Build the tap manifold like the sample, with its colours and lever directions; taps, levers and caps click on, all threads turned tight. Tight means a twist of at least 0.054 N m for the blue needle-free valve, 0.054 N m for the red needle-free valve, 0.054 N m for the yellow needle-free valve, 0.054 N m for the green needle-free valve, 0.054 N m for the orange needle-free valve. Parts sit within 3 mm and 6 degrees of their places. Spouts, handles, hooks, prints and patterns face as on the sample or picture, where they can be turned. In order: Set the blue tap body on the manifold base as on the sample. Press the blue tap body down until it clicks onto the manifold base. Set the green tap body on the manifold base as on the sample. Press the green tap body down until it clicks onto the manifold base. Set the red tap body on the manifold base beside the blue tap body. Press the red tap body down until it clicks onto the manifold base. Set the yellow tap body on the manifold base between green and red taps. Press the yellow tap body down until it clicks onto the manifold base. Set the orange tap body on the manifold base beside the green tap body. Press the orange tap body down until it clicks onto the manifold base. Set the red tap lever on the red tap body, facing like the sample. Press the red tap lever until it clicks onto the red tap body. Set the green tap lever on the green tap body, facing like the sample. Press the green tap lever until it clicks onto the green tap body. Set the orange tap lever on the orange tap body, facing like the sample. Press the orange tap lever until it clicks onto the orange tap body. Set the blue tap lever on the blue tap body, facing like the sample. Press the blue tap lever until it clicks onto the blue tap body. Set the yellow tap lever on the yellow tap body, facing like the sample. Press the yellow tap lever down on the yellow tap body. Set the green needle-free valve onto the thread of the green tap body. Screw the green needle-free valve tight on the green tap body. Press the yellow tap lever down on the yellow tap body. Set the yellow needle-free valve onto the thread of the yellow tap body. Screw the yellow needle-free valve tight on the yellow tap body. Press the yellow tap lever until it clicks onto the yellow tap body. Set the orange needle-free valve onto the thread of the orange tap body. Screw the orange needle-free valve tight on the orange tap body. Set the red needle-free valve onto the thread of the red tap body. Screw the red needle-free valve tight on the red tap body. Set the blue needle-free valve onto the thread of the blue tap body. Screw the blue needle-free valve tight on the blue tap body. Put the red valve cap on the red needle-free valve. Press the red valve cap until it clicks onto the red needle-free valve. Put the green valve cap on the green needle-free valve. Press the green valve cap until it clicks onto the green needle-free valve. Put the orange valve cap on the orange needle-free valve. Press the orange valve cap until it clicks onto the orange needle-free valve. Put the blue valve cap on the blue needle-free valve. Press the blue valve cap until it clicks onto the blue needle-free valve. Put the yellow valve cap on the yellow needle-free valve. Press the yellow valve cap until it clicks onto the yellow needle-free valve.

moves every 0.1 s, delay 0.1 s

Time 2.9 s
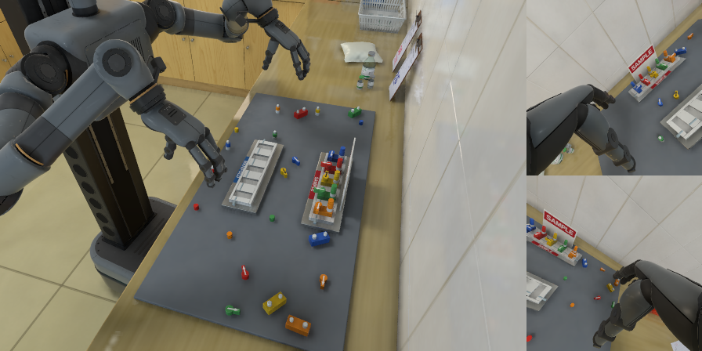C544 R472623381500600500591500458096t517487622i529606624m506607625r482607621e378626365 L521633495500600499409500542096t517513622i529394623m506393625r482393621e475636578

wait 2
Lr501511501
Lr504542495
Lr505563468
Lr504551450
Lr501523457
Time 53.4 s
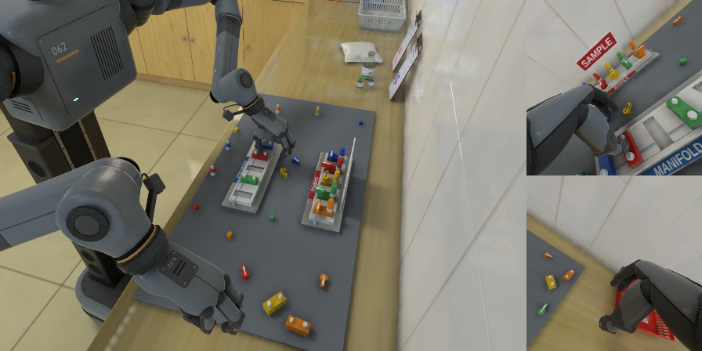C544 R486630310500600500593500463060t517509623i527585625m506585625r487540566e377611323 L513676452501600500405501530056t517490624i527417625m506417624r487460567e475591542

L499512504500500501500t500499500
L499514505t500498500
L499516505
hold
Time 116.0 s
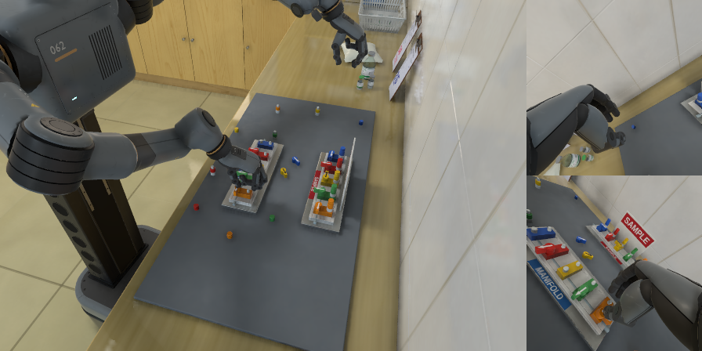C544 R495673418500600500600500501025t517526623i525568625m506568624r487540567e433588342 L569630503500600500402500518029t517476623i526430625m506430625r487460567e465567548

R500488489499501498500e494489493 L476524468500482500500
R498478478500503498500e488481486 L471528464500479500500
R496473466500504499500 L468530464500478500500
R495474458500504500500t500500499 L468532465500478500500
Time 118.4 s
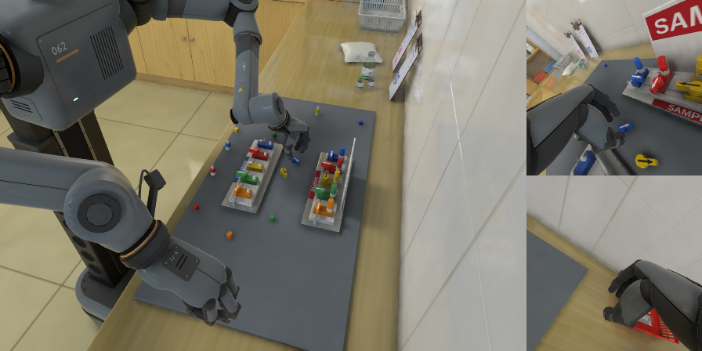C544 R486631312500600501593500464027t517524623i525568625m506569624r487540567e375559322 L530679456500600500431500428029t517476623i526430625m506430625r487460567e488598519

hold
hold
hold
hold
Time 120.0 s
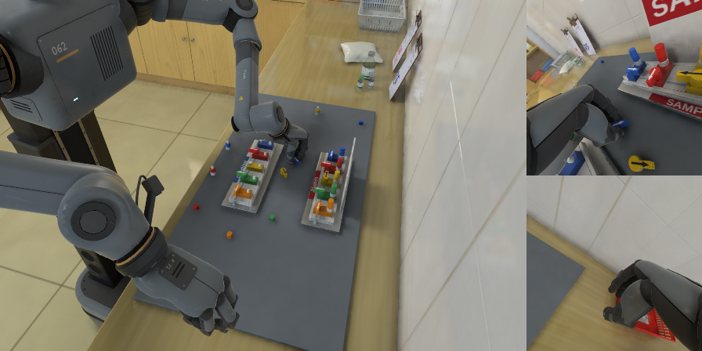C544 R486630309500600500593500463027t517524623i525568625m506569624r487540567e375559322 L531686456501600499431500428010t517468624i525441625m506441625r487460567e488601518

L500496500t500492497i500503498m500502498r500500498
L498491501500502500500t501488496i500504498m500503497r500500497
L491483504500508500500t501488496m500505497r500500497
L482477509500516500500i500506498r500500497
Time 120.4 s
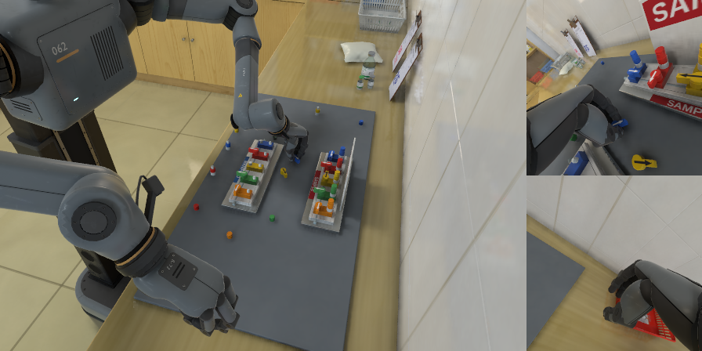C544 R486630309500600500593500463027t517524623i525568625m506569624r487540567e375559322 L530683457501600499429500430008t517466623i525441625m506441624r487460565e488600519

L470476514500527500500t501490497r500500497
L461479518500536500500r500500497e475466547
L457484520500539500500
L459489518500537500500m500505498r500500497
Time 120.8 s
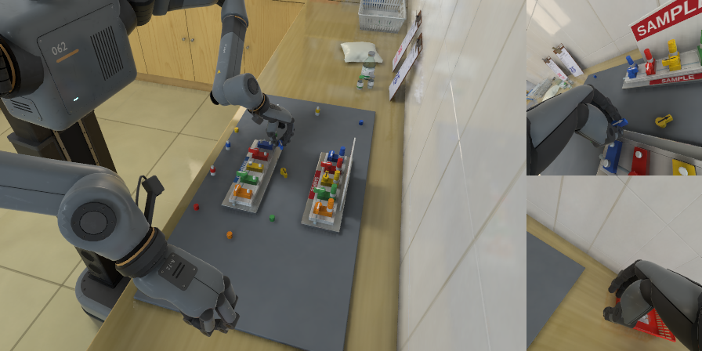C544 R486630310500600500593500463027t517524623i525568625m506569624r487540567e375559322 L517673463502600499406501466008t517466623i525442625m506441624r487460561e481589535

L469494513500529501500
L481498508500518501500
L492500504500508500500r500499498
L498501501
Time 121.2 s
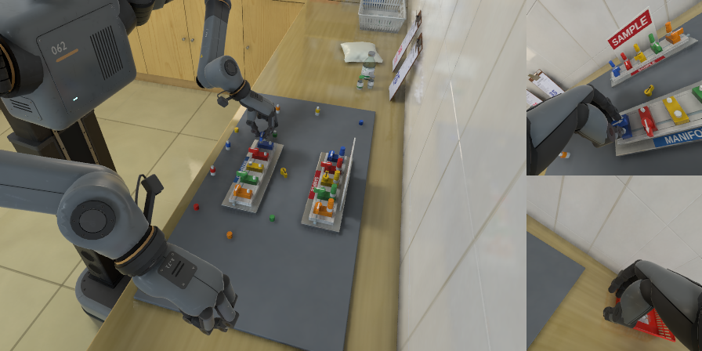C544 R486630310500600500593499464027t517524623i525568625m506569624r487540567e375559322 L505671468502600499400502503008t517466623i525442625m506441624r487460559e468580548

hold
Lr500499499
hold
L500502501499500500500
L500505501
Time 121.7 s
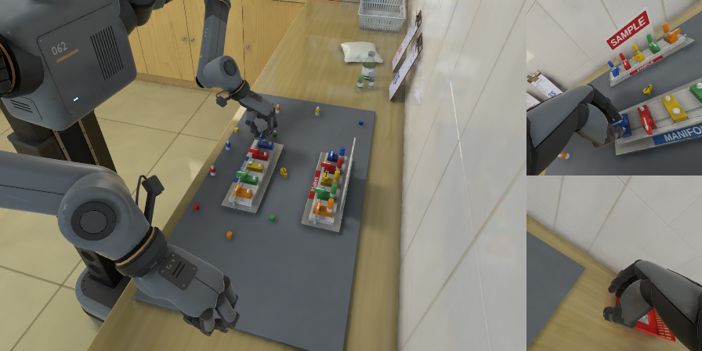C544 R486630310500600500593500463027t517524623i525568625m506569624r487540567e375559322 L505671468502600499400502503008t517466623i525442625m506441624r487458557e468579549

L500507501499500500500
L500508500
L500508500
L500507500
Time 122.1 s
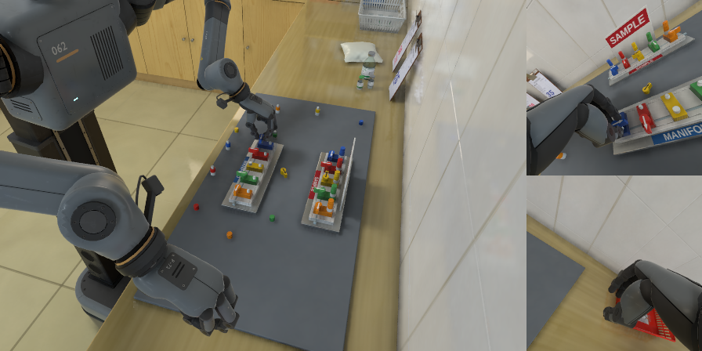C544 R486630309500600500593500463027t517524623i525568625m506569624r487540567e375559322 L505674468502600498400502503008t517466623i525442625m506441624r487458557e468581549

L500505500
L500504501
hold
hold
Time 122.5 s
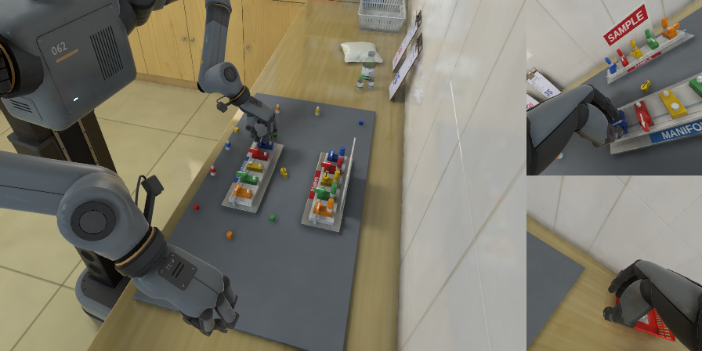C544 R486630309500600500593499463027t517524623i525568625m506569624r487540567e375559322 L505676468502600497400502504008t517466623i525442625m506441624r487458557e469582548

Lt500492498i500505498m500504499r500499500
Lt500494498m500503499
L500501500500501500500i500504499
L500501500500502500500t500493498
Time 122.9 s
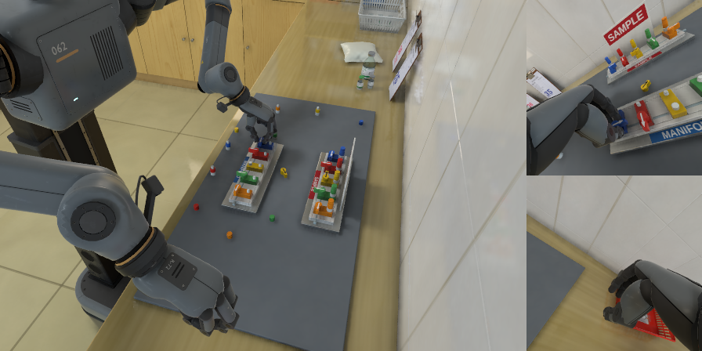C544 R486630309500600500593499463027t517524623i525568625m506569624r487540567e375559322 L505676468502600497400502504008t517467623i524442624m506442624r486457557e469582548

L500500500500503500500
L499500500500503499500
L499501500500503499500
hold
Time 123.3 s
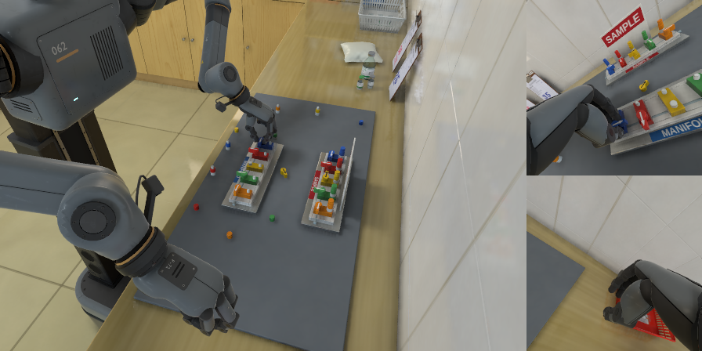C544 R486630309500600500593500463027t517524623i525568625m506569624r487540567e375559322 L505676468503600498400503508008t517467623i524442625m506442624r486457557e468582549

L500500500500501500500t501492498
Lt501491497i500505498m500504498
Lt501490497i500506498
Lt500492498i500504499m500503499
Lt500498500i500501500m500501500
Lt500501500i500499500m500499500
Lt500501500i500499500m500499500
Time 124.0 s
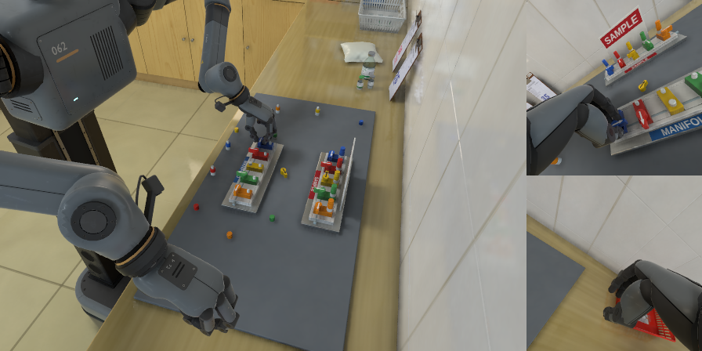C544 R486630309500600500593500463027t517524623i525568625m506569624r487540567e375559322 L505676468503600498400503509009t517467623i525442625m506441624r486457557e468582549

Lt500502500i500498500m500498500
Lt500502500i500497500m500497500
Lt500506500i501492500m500493500r500501501
Lr500501505
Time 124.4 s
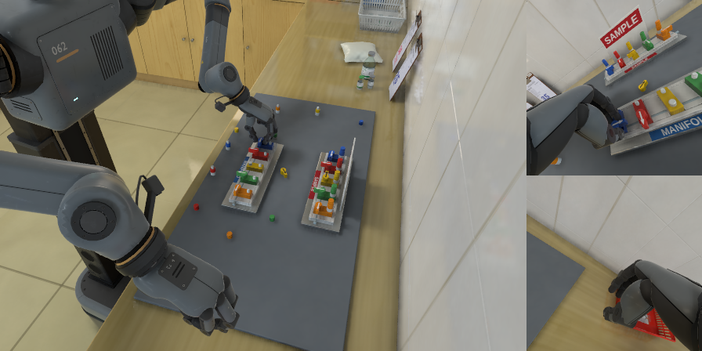C544 R486630309500600500593500463027t517524623i525568625m506569624r487540567e375559322 L505676468503600498400503509015t517470624i525439625m506438624r486457557e468582549

Lt500503500r500503507
Lm500498500r500502507
Lr500501505
Li500497500
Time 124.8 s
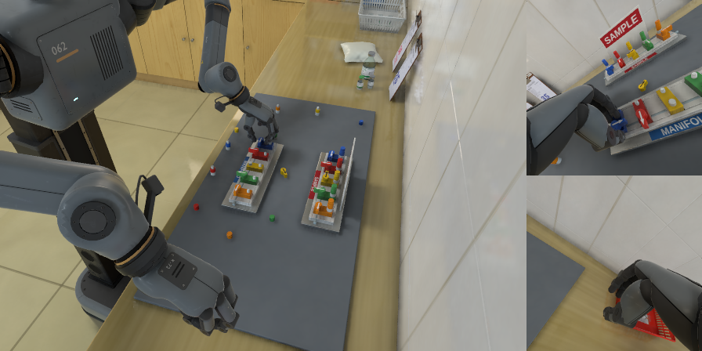C544 R486630310500600500593499463027t517524623i525568625m506569624r487540567e375559322 L505676468503600498400503509024t517474624i525434625m506433624r487460564e468582549

hold
Lr500500501
hold
Li500496501
L501495500
L501490500
L504489501
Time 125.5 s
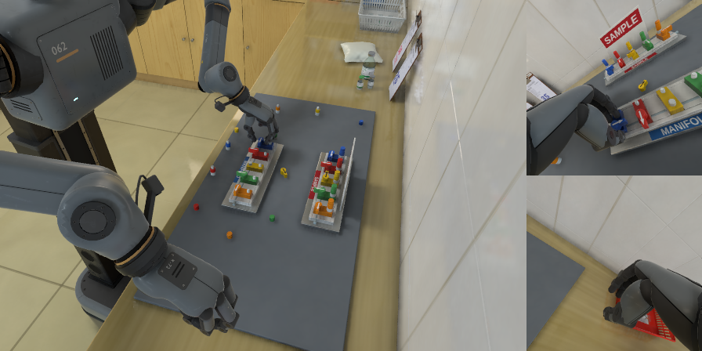C544 R486630310500600500593499463027t517524623i525568625m506569624r487540567e375559322 L505676468503600497400503509025t517474624i525432625m506432624r487460567e468581549

L508490501501500501500i500501500
L513494501i500502500
L515499501501501501500
L511505501501501501500
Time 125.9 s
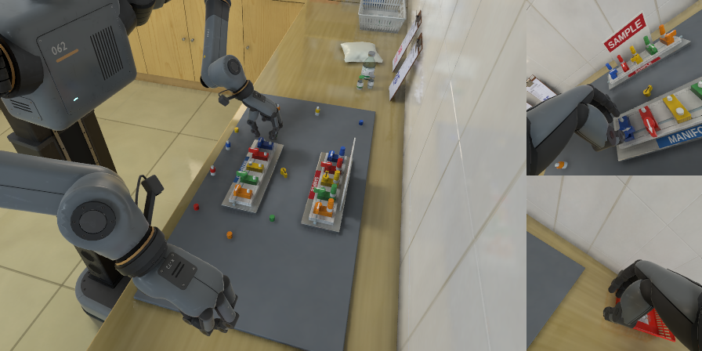C544 R486630309500600500593499463027t517524623i525568625m506569624r487540567e375559322 L508672469502600498400502509025t517474624i525431625m506432624r487460567e467579549

L505509502
L500510503
L498512504
L499515505
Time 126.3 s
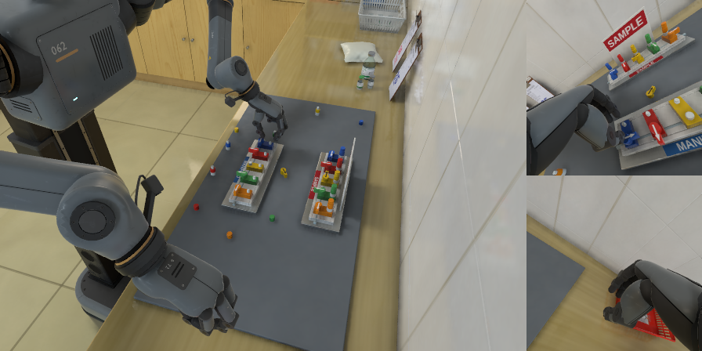C544 R486630309501600500593499463027t517524623i525568625m506569624r487540567e375559322 L511673469501600499401501510025t517474623i525432625m506432624r487460567e468579549

L500516505
L501516505t500503501
hold
hold
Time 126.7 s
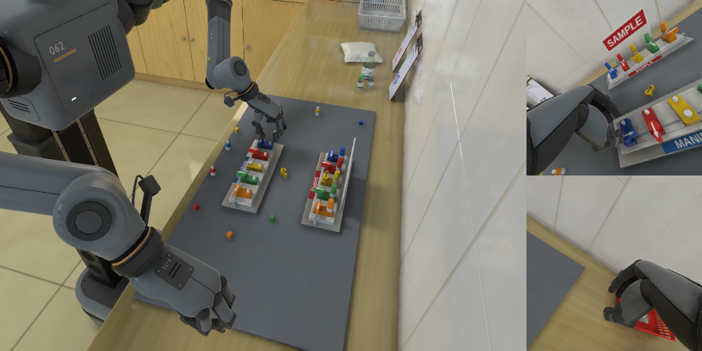C544 R485630309501600500593499463027t517524623i525568625m506569624r487540567e375559322 L510673469501600498401501511023t517472622i525432625m506432624r487460567e468579549

L501512504t499506502i500498500m500498500
L502507501t499507502
L504500494501496499500t499508502e509503492
L506495485501492499500t499507502
L511496470501485499500t500505501
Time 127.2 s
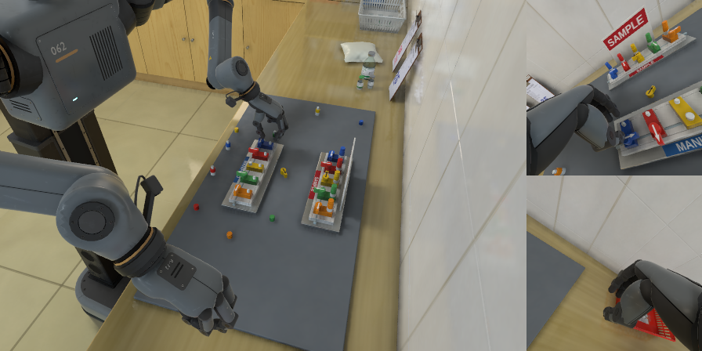C544 R486630310500600500593499463027t517524623i525568625m506569624r487540567e375559322 L511673468500600499400500508028t516476624i526430625m506431624r487460567e469579548

L515502459501479499500t500499500
L515510454500476499500t501496499
L514516457500478499500
R500500500 L511515468500484500500e520523458
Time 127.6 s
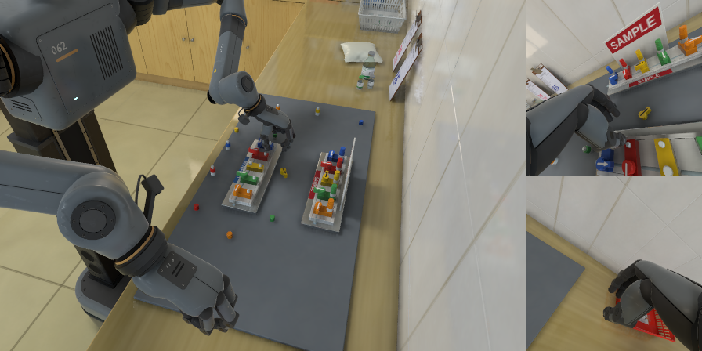C544 R486630309500600500593499463027t517524623i525568625m506569624r487540567e375559322 L517674453500600499402500480031t516478624i526430625m506431624r487460567e483591532

L506510482500490500500
L502504493500495499500
L500501498
hold
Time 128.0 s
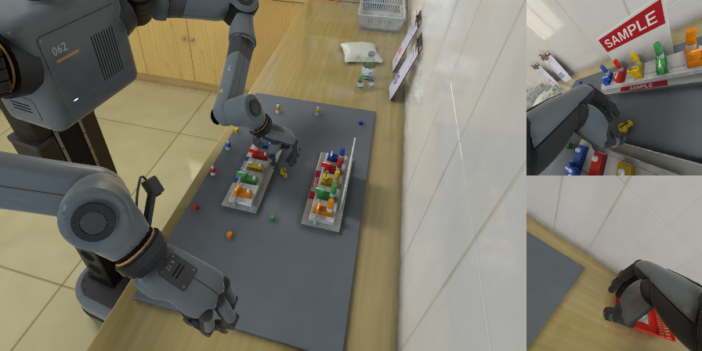C544 R486630309500600500593500463027t517524623i525568625m506569624r487540567e375559322 L520679443500600499407500463029t517476624i526430625m506431624r487460567e488598519

hold
L502504501
L503508501
L503512501
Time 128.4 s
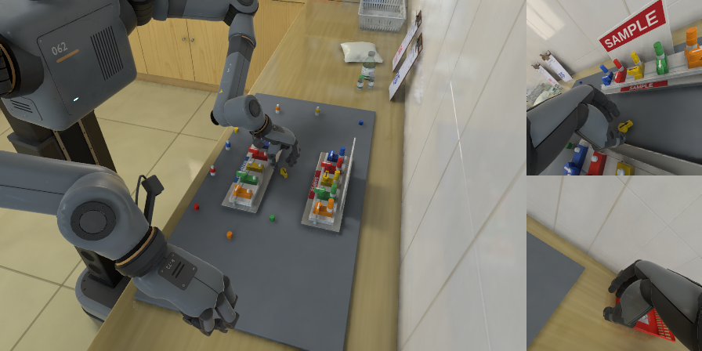C544 R486630309500600500593499463027t517524623i525568625m506569624r487540567e375559322 L520680443501600499407500463029t517476624i526430625m506431624r487460567e488598519

L502514501t500497500i500504500m500503500
L501512501t500495500i499507500m500505500
L500508501t500495500m500505500
Lt500495500i499507500m500505500
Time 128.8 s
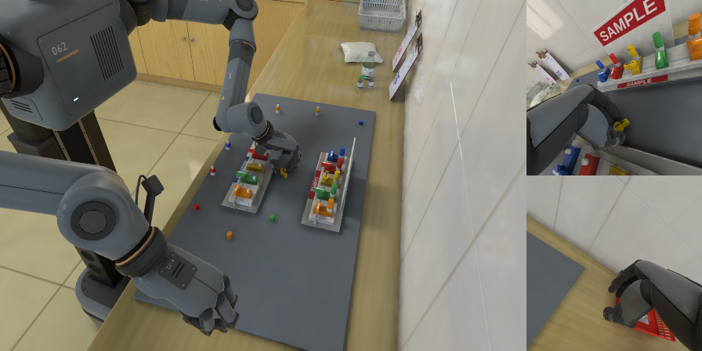C544 R486630309500600500593500463027t517524623i525568625m506569624r487540567e375559322 L521685444501600499407500463024t517474624i525434625m506433625r487460567e488601518

L500501500t500495500i499507500m500505500
Lt500495500i499507499m500505500
Lt500495500i499507499m500505500
L500499500t500500499i500502499m500505500
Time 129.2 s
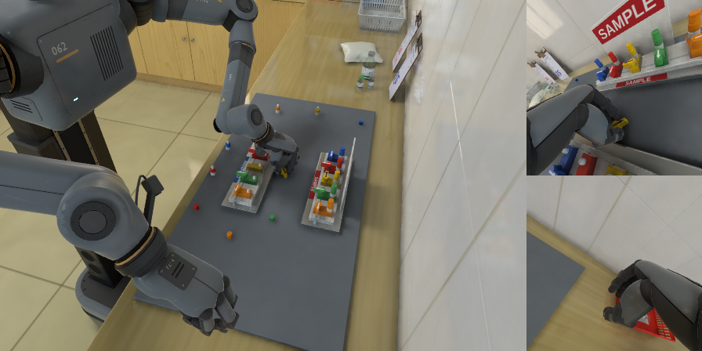C544 R486630309500600500593499463027t517524623i525568625m506569624r487540567e375559322 L521686444501600499407500463012t517469624i525441625m506439625r487460567e488602518

L499496500t500500499m500503500
L497491500t501493498i500504499m500501499
L490482500t501487497i500505498m500501498r500500497
L480476499t501488498i500505499e501487505
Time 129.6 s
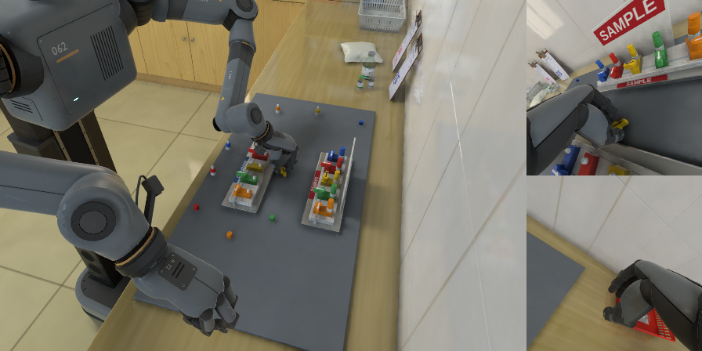C544 R486630309500600500593500463027t517524623i525568625m506569624r487540567e375559322 L521684444501600499407500463010t517469624i524443625m506442625r487460567e488601519

L470475499500502501500i500506498m500503498r500500497
L464478498500506501500m500505498r500500497
L469484499500516501500t501490497i499508497m500506498r500500497
L479492499499527501500t502489496r500500497
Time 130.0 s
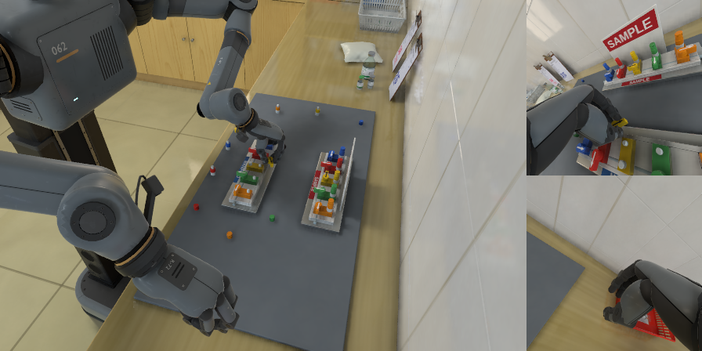C544 R486630309500600500593500463027t517524623i525568625m506569624r487540567e375559322 L509674443500600499405500467008t516467624i524442625m506441624r487460563e488596522

L489498500499536501500r500500497
L494500500500542500500e485477530
L496500500500545500500r500499498e483476528
L497499500499545500500e482477526
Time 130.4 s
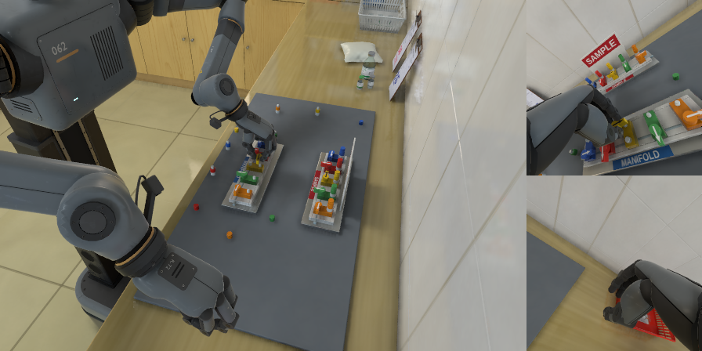C544 R486630310500600500593500464027t517524623i525568625m506569624r487540567e375559322 L503672443500600499401500517008t517467623i524443625m506442624r487460559e483589532

L497500501499545500500
L498500501499545500500r500499499
L498500500499545501500
L498500500499544501500e504473492
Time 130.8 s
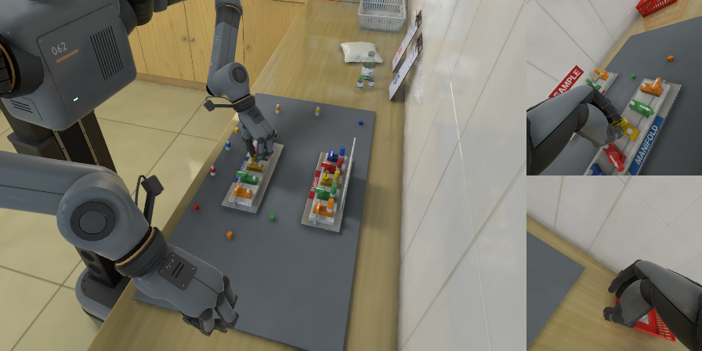C544 R486630309500600500593500463027t517524623i525568625m506569624r487540567e375559322 L501671443500600499433500575008t517467623i524443625m506442624r487459558e476581541

L500499500498536500500
L500499499498528500500
L499500499499525500500
L503497499499521499500
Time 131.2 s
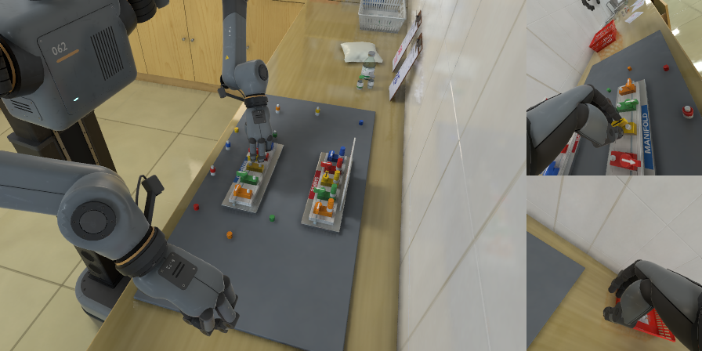C544 R486630309500600500593500463027t517524623i525568625m506569624r487540567e375559322 L500672442499600498482501598008t517467623i524443625m506442624r487458557e479569535

L506496499499514498500t501490497i499506498m500504498r500499499e509476474
L501500501501510500500t501491498e505496490
L495504505502509501500
L497502504501508501500t501492498i500505498
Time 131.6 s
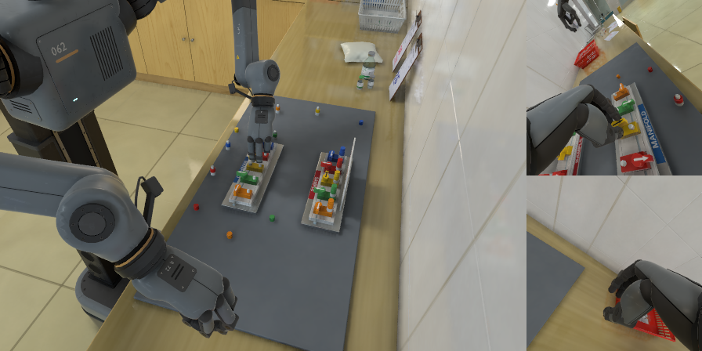C544 R486630309500600500593500463027t517524623i525568625m506569624r487540567e375559322 L501671441500600498507502600008t517467623i524443625m506442624r486457557e484559524

L499500501500508500500m500503499
L499500499500508500500t501491498
L500500499500508500500
L500500500500508500500
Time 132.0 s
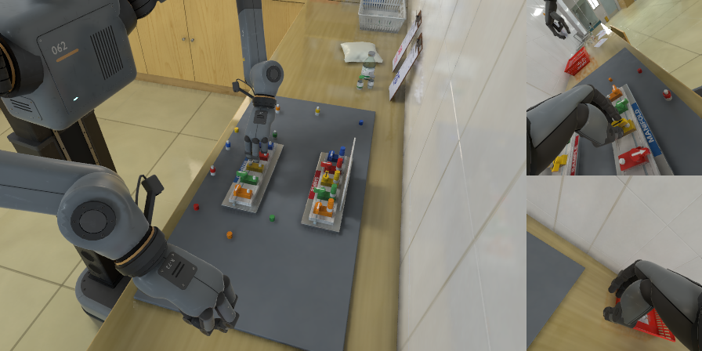C544 R486630309500600500593499463027t517524623i525568625m506569624r487540567e375559322 L500672443500600498519502598008t517467624i524443625m506442624r486457556e485558521

L500500501500508500500
L499500501500508501500
L499499500500517500500e505505491
L498499499500531500500e508510488
